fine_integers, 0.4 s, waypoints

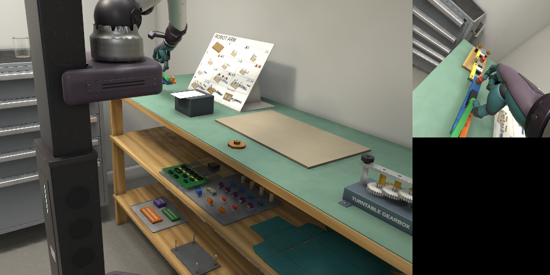R 477 556 974, 0 11 -99, 5 99 11, 39, tips 15 10 115, 15 84 116, 6 44 74, -10 40 66, -22 39 59. Base. Camera -328 -950 1301, 54 76 -36, 82 -57 4
47676,55584,97360,748,31349,1798,3872,1468,1004,11479,1518,8397,11589,573,4354,7422,-982,4013,6599,-2155,3889,5944,0,0,0

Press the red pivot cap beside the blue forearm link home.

47524,56419,97760,947,31345,2273,3882,1439,1034,11413,1570,8344,11511,571,4356,7433,-983,4013,6610,-2122,3888,5918,-11,44,1
